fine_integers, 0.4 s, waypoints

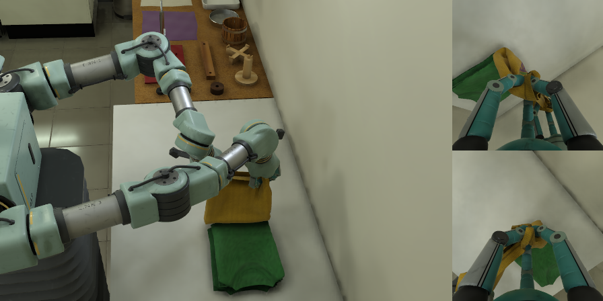R 685 97 983, 23 29 -93, 29 -93 -22, 5, tips 0 -5 147, 7 9 148, -14 6 143. L 545 94 995, 28 27 -92, -4 96 27, 7, tips 0 4 147, 8 -10 147, -16 -8 143. Base. Camera 369 -772 1995, 16 69 -71, 98 -16 6
68539,9695,98315,-28256,-3755,-3899,488,0,-512,14726,687,884,14766,-1377,596,14342,54482,9425,99539,28,28313,3938,700,0,352,14685,835,-981,14714,-1622,-802,14302,0,0,0

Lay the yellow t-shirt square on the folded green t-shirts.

69274,-2712,91103,-26614,-3521,-2961,457,0,1317,13574,-1436,-764,13103,196,-64,13521,55134,-3120,91610,45,28673,5360,731,0,-1432,13612,-1245,713,13204,-639,-314,13793,1,-14,-3
